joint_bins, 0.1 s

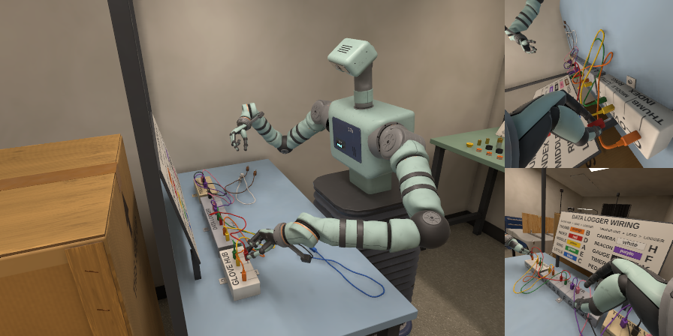R joints 22 44 17 123 110 -97 56, 440 -240 1059, 0 64 -77, 95 25 21, 14, tips 12 21 105, 13 58 106, 5 37 62. L joints 34 67 -33 101 101 -31 -85, 573 263 929, 82 -3 -57, 3 100 -1, 2, tips 14 -28 104, 14 -46 105, 5 -38 52. Torso joints 247. Base. Camera 769 1018 1535, -26 -88 -40, -95 30 -5

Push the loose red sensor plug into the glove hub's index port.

128 128 128 128 128 128 128 43 128 128 128 128 128 128 128 128 128 128 123 128 123 129 129 121 1 128 128 128 128 128 128 128 128 128 128 128 128 128
